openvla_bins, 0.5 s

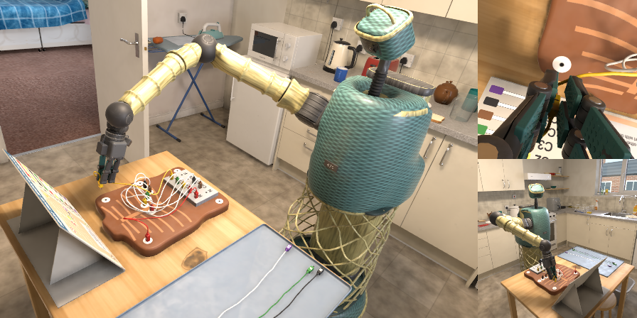R -461 63 1179, -31 90 30, 73 43 -54, 11. Base. Camera 846, 12 -85 -51

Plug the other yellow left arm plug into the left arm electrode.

130 146 144 128 128 128 0 128 128 128
